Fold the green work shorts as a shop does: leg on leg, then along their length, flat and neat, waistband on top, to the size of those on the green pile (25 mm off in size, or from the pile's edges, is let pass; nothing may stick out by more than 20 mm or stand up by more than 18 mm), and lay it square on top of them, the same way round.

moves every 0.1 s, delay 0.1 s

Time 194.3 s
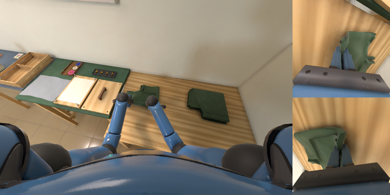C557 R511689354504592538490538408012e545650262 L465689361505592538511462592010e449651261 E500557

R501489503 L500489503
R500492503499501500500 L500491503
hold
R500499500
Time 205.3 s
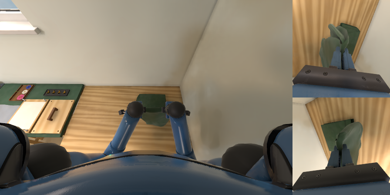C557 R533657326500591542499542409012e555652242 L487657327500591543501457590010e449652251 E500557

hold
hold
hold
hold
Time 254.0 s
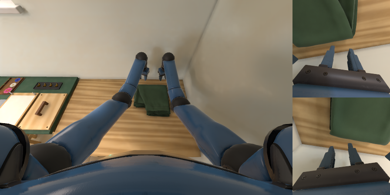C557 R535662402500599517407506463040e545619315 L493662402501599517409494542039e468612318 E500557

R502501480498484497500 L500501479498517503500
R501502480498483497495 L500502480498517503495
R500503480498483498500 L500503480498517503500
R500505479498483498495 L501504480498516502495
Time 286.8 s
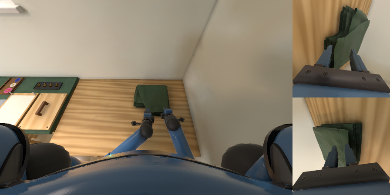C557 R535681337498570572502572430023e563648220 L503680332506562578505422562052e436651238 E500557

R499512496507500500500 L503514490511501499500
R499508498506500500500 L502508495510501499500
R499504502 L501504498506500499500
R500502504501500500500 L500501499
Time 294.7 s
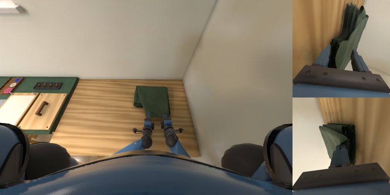C557 R535687330498548588501588452002e572642209 L504689330508546589504411545059e432650238 E500557

L499500511
L499500512
L499500511
L500500508
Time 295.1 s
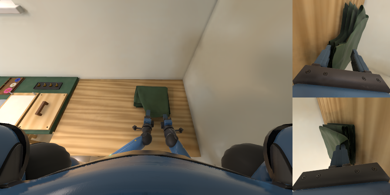C557 R535687330498548588501588452002e572642209 L503690335508546589504411546059e434651238 E500557

L500500505
hold
hold
L500500500501500500489
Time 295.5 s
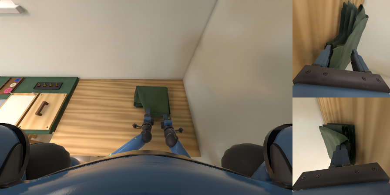C557 R535687330498548588501588452002e572642209 L503690337508546589504411546059e435651238 E500557

hold
hold
hold
L500500500500500500491
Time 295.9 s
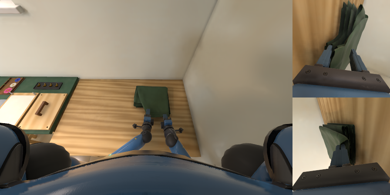C557 R535687330498548588501588452002e572642209 L503690337508545589504411545048e435651238 E500557

hold
L500500500500500500490
hold
L500499500500500500490
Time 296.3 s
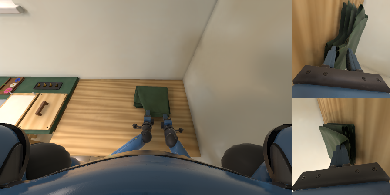C557 R535687330498548588501588452002e572642209 L503690337508545589504411545029e435651238 E500557

hold
hold
hold
L500500500500500500490
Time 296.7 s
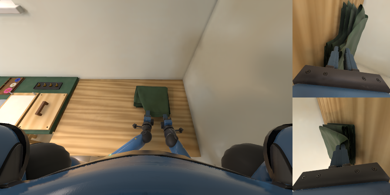C557 R535687330498548588501588452002e572642209 L503690337508545589504411545019e435651238 E500557

hold
hold
hold
L500500500500500500495
hold
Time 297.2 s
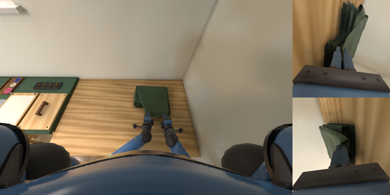C557 R535687330498548588501588452002e572642209 L503690337508545589504411545009e435651238 E500557

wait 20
R500500500500500500514
hold
hold
hold
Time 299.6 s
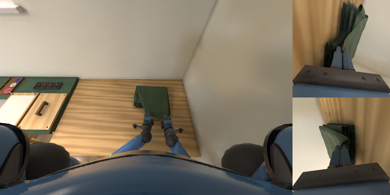C557 R535687330498548588501588452016e572642209 L503690337508545589504411545007e435651238 E500557

hold
hold
R500499499500500500503
R500497496
R500495492
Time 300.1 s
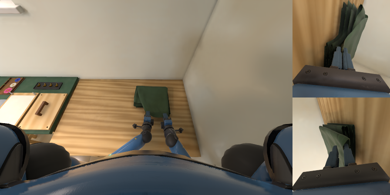C557 R535687329498548588501588452019e573641208 L503690337508545589504411545007e435651238 E500557

R500494490
R500494491500500500505
R501495493
R501497495500500500508
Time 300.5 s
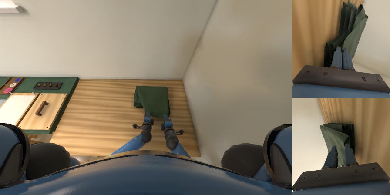C557 R535685326498548587502588452024e576640207 L503690337508545589504411545007e435651238 E500557

R502500497501499500500
R504503499501499500508
R506506500501499500500
R506507501502499500508
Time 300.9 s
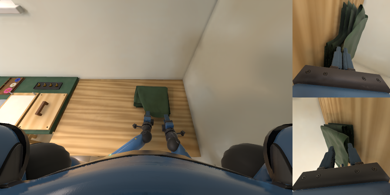C557 R537685325497547588502588453040e575639204 L503690337508545589504411545007e435651238 E500557

R507508500
R507507500501499500508
R506506500
R504504500501499500500
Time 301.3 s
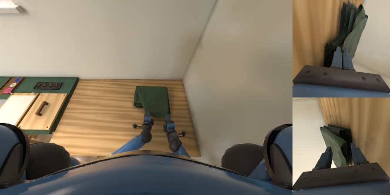C557 R540688325495546589503589454056e571638201 L503690337508545589504411545007e435651238 E500557

hold
R500501500
hold
hold
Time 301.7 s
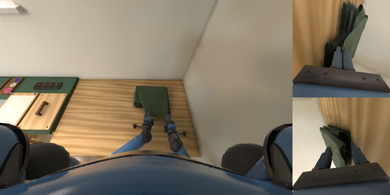C557 R540689325495545589503589455056e570638201 L503690337508545589504411545007e435651238 E500557

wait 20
R500500501
R500500504500501500500
R499501508
R498502511
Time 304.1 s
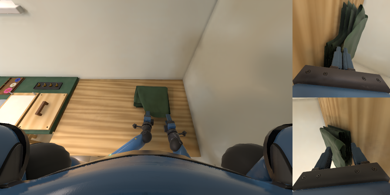C557 R540689327495545589503589455056e569639203 L503690337508545589504411545007e435651238 E500557

R499502513500501500500
R499501514
R498501513
R498501510500501500500
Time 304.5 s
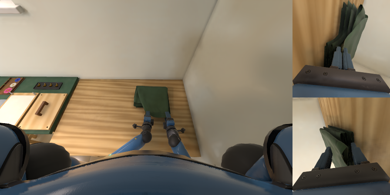C557 R540690332496545589502589455056e567642207 L503690337508545589504411545007e435651238 E500557

R499501506
hold
R500500501
R500500500500500500491
hold
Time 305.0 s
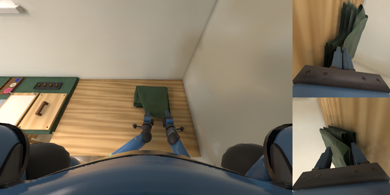C557 R539691334497545589502589455056e566643209 L503690337508545589504411545007e435651238 E500557

hold
hold
hold
hold
R500499500500500500490
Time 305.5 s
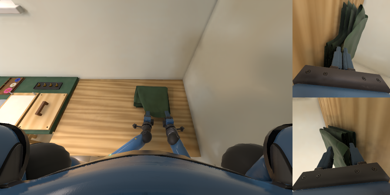C557 R539691334497545589502589455047e566643209 L503690337508545589504411545007e435651238 E500557

hold
hold
R500500500500500500491
hold
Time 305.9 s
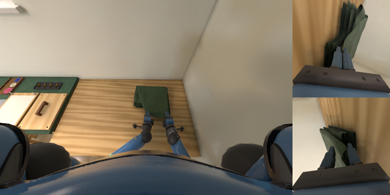C557 R539690334497545589502589455030e566643209 L503690337508545589504411545007e435651238 E500557

R500500500500500500490
hold
hold
hold
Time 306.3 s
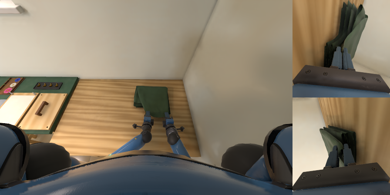C557 R539690334497545589502589455018e566643209 L503690337508545589504411545007e435651238 E500557

R500500500500500500491
hold
hold
hold
R500500500500500500495
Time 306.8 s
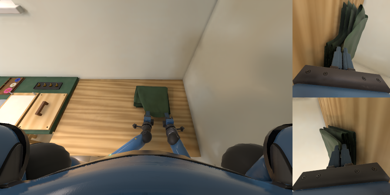C557 R539690334497545589502589455009e566643209 L503690337508545589504411545007e435651238 E500557

hold
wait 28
R500498500 L500498500
R500493500e500493500 L500493500e500492500
R500485500e500484501 L500486500e500484500
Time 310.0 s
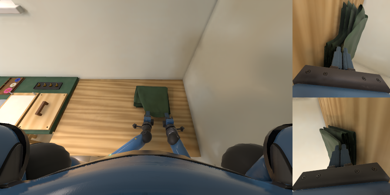C557 R539690334497545589502589455006e566642209 L503689337508545589504411545007e435650238 E500557

R500479500e500479500 L500479500e500479500
R500474500e500479499 L500474500e500479500
R500474500e500479499 L500474499e500480500
R500478500e500480500 L500479499e500480500
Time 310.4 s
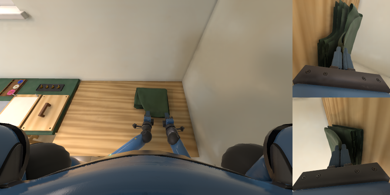C557 R539689334497545589502589455006e566643208 L503689337508545589504411545007e435651238 E500557

R500479500e500480500 L500479500e500480500
R500480500e500480500 L500480500e500480500
R501480500e500480500 L500480500e500480500
R500481499e500480500 L500481500e500480500
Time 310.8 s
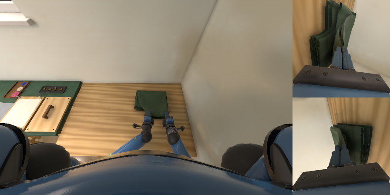C557 R539689334497545589502589455006e566643208 L503688337508545589504411545007e435651238 E500557

R500481499e500480500 L500480500e500480500
R500482500e500480501 L500482500e500480500
R500487500e499482502 L500487500e501481501
R500494500
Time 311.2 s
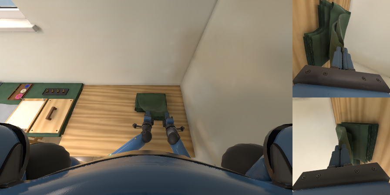C557 R539690334497545589502589455006e566642209 L503689337508545589504411545007e435650238 E500557

hold
hold
hold
hold
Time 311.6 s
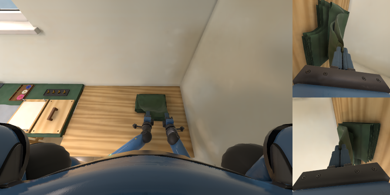C557 R539691334497545589502589455006e566643209 L503690337508545589504411545007e435651238 E500557

hold
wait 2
R501492508499501500500 L500492508499500500500
R502484517497501500500 L500484517497500500500
R502478524496500500500 L500478524496500500500
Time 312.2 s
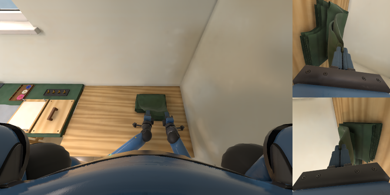C557 R540687338498547588501588453006e564644211 L503687341508547588504412547007e437651239 E500557

R502474528496499500500 L500475527496499501500
R503471530496500500500 L500472529497499501500
R503469530497500500500 L500470530497500500500
R503469527497500500500 L500469528497500500500
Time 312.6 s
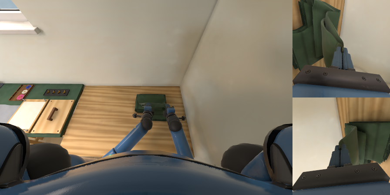C557 R541675350497552586501586448006e558649222 L504675354507552585504414552007e445652245 E500557

R503469524497501500500 L500470524497500501500
R502468522497501500500 L499469521497499501500
R501468520 L499468520
R501467518498500499500 L499468519498500500500
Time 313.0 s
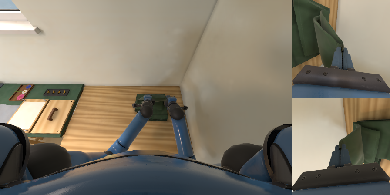C557 R541661360497555583501583445006e555651236 L504661364507555583504417555007e452651254 E500557

R501467517 L499467518
R501466516498500500500 L499466516499500500500
R501466514498501500500 L499466513498499501500
R501467510 L499466510
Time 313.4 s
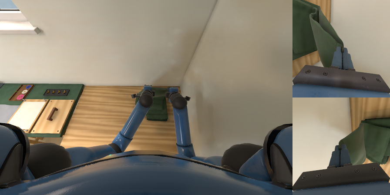C557 R541647367497558582501582442006e553652250 L504647371507558581505418558007e459649264 E500557

R501467506499501500500 L499467506499499500500
R501468502 L499468502
R501469499 L499468499
R501469497 L499469497
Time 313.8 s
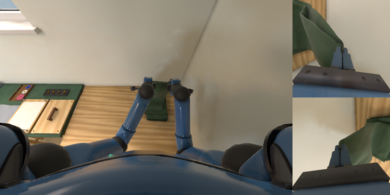C557 R541635369497559581501581441006e552651259 L504635372507559581504419559007e462647270 E500557

R501469496501500499500 L499469496
R501471496 L499470496501500500500
R501472496 L499472496
R501473496 L499473495501499501500
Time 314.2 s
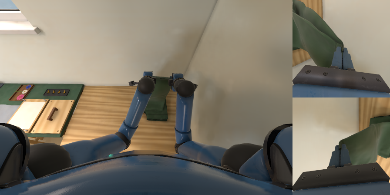C557 R541622368497558581502581442006e550649268 L504621371508558581505419558007e467644276 E500557

R501475495501501500500 L499474495
R501475495 L499476495501499500500
R501476495501501500500 L500476495502500500500
R501477496502501500500 L500477496502500500500
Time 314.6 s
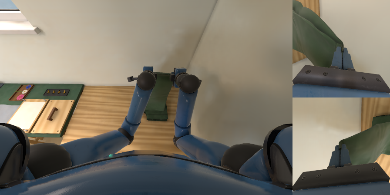C557 R541609365497557582502582443006e549646279 L504609369507557582505418557007e472640282 E500557

R501479496 L499478496502499500500
R501482496502501500500 L499482496502499500500
R501486497 L499486496
R501492498501500500500 L499492498
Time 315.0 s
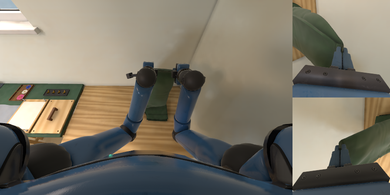C557 R541602364497555583502583445006e548643283 L504602367507555583505417555007e474638284 E500557

L499497499501499500500
hold
hold
hold
